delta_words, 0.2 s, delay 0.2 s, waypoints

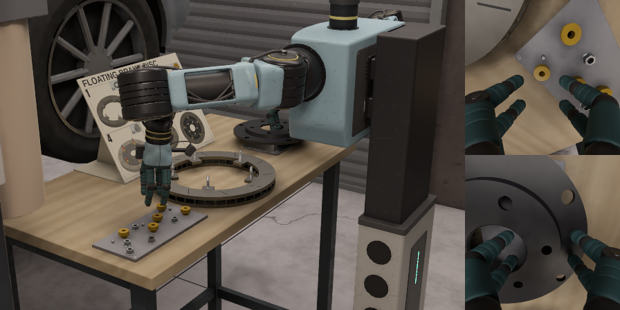R 172 645 1989, 6 100 -3, 87 -6 -49, 69, tips 19 -43 131, 19 43 131, -19 42 131, -19 -43 131. L -186 643 1476, -10 99 -3, 27 0 -96, 43, tips 19 28 131, 19 -31 131, -19 -31 131, -19 31 131. Base. Camera 1546, 0 35 94, 100 0 0

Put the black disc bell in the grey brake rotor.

R right 0 cw 1 open 1t500500500i500500500m500500500r500500500 L right 0 cw 1 close 13t500498500i500505500m500505500r500495500 B500500500
